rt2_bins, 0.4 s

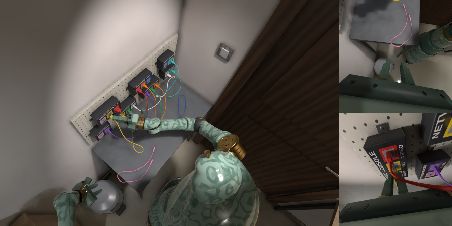R 609 -63 1129, 89 46 0, 0 0 -100, 12. L 468 245 992, -9 -49 -86, -98 18 0, 26. Base. Camera 198 195 2103, 19 -42 -89, -80 -58 11

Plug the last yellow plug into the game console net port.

0 132 128 128 128 128 128 255 128 128 128 128 128 128 195 128 128 128
